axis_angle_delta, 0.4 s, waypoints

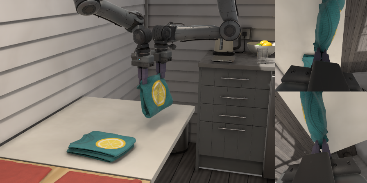R 229 -78 238, 0 0 -100, 100 -1 0, 12. L 231 75 238, 0 0 -100, -100 2 0, 8. Base. Camera -709 1457 647, 55 -79 -26, -82 -57 -1

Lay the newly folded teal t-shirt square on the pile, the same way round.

right position: 0.0 0.0 0.0; rotation: -0.10 0.08 0.99 0.3; gripper: 0.6
left position: 0.0 0.1 0.0; rotation: 0.00 0.09 1.00 0.3; gripper: 0.4
base: -2.4 11.2 3.6
